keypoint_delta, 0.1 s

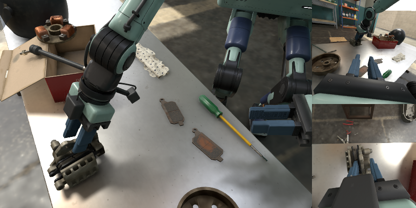R -169 454 308, -44 86 -25, -61 -8 79, 35. L 211 393 317, -98 18 12, 12 0 99, 26. Camera 529, 1 74 67, 100 -1 0

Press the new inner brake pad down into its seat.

R511473505502501496495499505 L500500500
